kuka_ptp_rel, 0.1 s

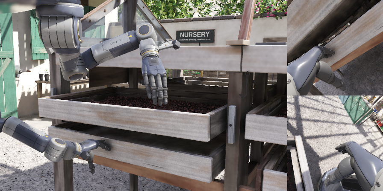R joints -36 69 72 104 -104 -98 69, 356 -374 998, 8 0 -100, -73 -68 -5, 96, tips 15 -12 123, 21 106 124, 4 106 125, -13 107 122, -28 104 102. L joints -57 3 -9 61 -86 -60 111, 410 -60 699, 60 -2 -80, -80 2 -60, 96, tips 15 12 123, 21 -106 124, 4 -106 125, -13 -107 122, -28 -104 102. Torso joints 592. Camera -521 -880 1149, 83 54 -14, 54 -84 0

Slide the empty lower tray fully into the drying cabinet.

R: PTP_REL {A1 0.17, A2 0.01, A3 0.03, A4 -0.44, A5 0.02, A6 -0.03, A7 0.25}
L: PTP_REL {A1 1.63, A2 1.66, A3 0.97, A4 -1.99, A5 -1.07, A6 2.45, A7 0.18}
